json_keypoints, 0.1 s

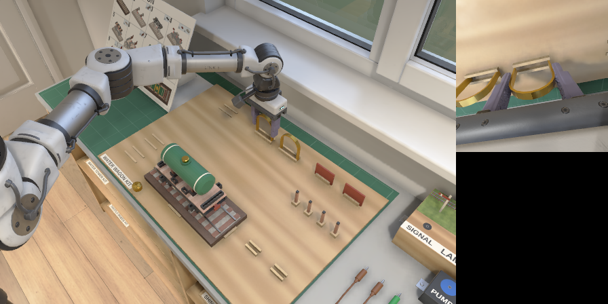R 871 -56 56, 1 0 -100, 17 99 0, 62. Base. Camera 236 -476 817, 49 44 -75, 62 -78 -5
{"arm": {"points": [869.6, -56.2, 176.3, 863.9, -96.7, 56.3, 877.5, -15.5, 56.5]}, "base": [0.0, 0.0, 0.000]}

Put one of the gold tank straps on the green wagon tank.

{"arm": {"points": [860.4, -56.1, 193.3, 849.3, -92.9, 73.1, 872.3, -17.9, 73.6]}, "base": [-0.1, 0.0, 0.000]}
